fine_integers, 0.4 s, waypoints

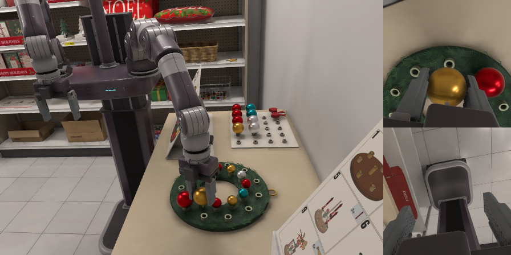R 349 -29 261, 0 0 -100, 0 -100 0, 94. L 557 436 100, 6 3 -100, -47 -88 -5, 48. Base. Camera 1136 501 616, -88 -12 -46, -9 99 -8
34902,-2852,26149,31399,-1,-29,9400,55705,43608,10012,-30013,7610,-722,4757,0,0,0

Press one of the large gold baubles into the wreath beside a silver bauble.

34920,-2821,26149,31407,1,-15,9400,55675,43584,6744,-30004,7602,-746,3783,1,3,1
